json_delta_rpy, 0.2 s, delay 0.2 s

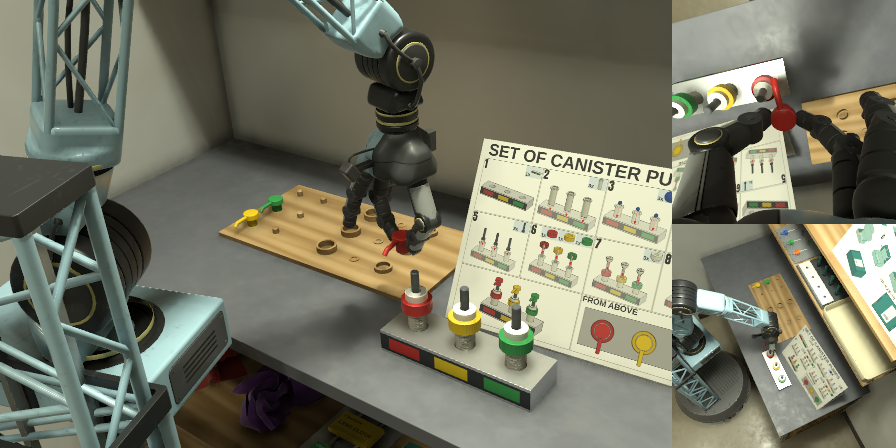R 394 -308 1038, 1 2 -100, 55 83 2, 25, tips 0 -25 175, 30 98 175, 0 23 178, -30 95 176. Camera -602 -660 1637, 80 37 -48, 37 -92 -10

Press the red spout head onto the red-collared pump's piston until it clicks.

{"arm": {"position": {"x": -0.8, "y": -0.1, "z": 0.7}, "grip": 0.07}}
